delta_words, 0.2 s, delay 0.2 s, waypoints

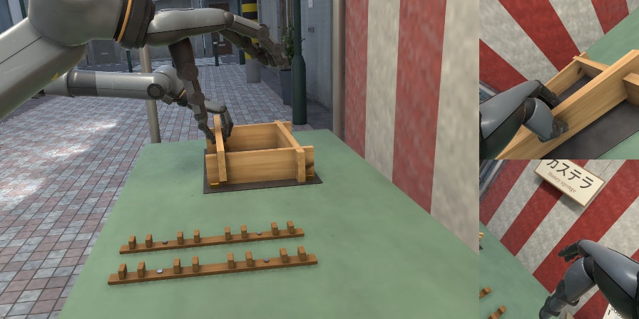R -13 75 573, 47 86 19, 80 -51 31, 96, tips 17 -13 122, 29 106 123, 6 107 125, -18 107 121. L -77 306 1182, 19 98 1, -98 19 -4, 12, tips 17 -29 123, 24 -57 124, 6 -57 125, -14 -58 120. Base. Camera 1196, -2 30 95, 100 7 0

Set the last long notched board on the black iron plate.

R near 1 tipaway 1t500500500 L down 4 tipnear 2 close 12t504466485i498520491m500510495r500504498 B500500500
